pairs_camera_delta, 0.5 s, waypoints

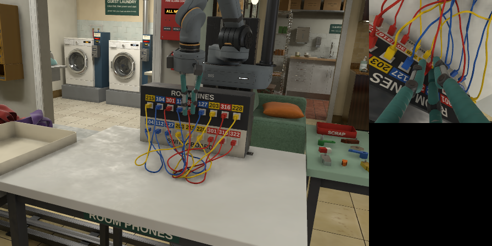R 11 -44 1089, -3 92 39, -50 33 -80, 18. Base. Camera 396, 5 -96 -26

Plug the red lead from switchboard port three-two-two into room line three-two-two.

position x=+4 y=-2 z=+10 rotation rx=+0.3 ry=-1.0 rz=-0.5 grip=-8 | base forward=+0 left=-1 turn_left=+0.0
